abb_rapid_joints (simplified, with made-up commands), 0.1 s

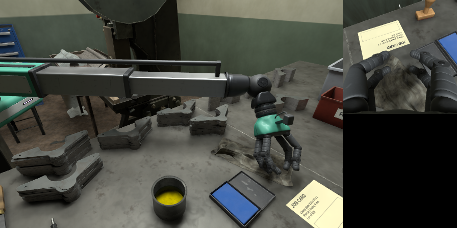R joints -2 279 279 -43 -77 167, 1150 -118 812, 25 -66 -71, -93 -35 0, 40, tips 18 -28 147, 18 28 147, -18 28 147, -18 -28 147. Torso joints 657. Camera 899 -538 1220, -12 85 -52, 99 14 -1
MoveAbsJ [-2.4,279.5,279.4,-43.3,-77.1,166.9], v10, fine, tool0;
g_MoveTo 39.7;
Set_thumb [18.4,-27.8,146.6];
Set_index [18.4,27.9,146.9];
Set_middle [-18.4,27.7,146.5];
Set_ring [-18.4,-27.9,146.8];
Set_torso [656.6];

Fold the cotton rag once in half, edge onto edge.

MoveAbsJ [-1.9,268.3,268.3,-42.0,-70.6,159.8], v500, fine, tool0;
g_MoveTo 28.9;
Set_thumb [18.4,-23.0,146.6];
Set_index [18.4,22.1,146.9];
Set_middle [-18.4,22.8,146.5];
Set_ring [-18.4,-23.1,146.8];
Set_torso [655.0];
